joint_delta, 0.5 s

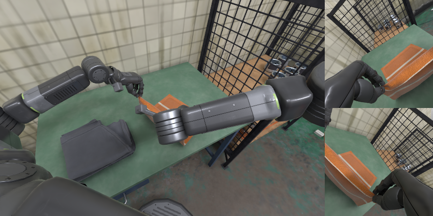R joints 99 -1 -108 114 54 -97 127, 373 67 1032, 14 -2 -99, 98 -17 14, 0, tips 16 39 125, 22 53 126, 5 51 124, -12 47 121, -28 49 109. L joints 35 66 -34 111 70 -55 4, 473 296 1032, 12 -7 -99, -86 49 -14, 0, tips 16 -40 124, 22 -54 126, 5 -55 127, -13 -47 122, -28 -49 109. Torso joints 389. Base. Head 20 49. Camera 65 30 1479, 62 22 -75, 34 -94 0

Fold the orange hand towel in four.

R494517488481483526477501t505540477i497474488m500492496r500500500l501499500 L524459485462481486486500t504463479i496523489m500514493r500499500l500500500 B500500500 E499499
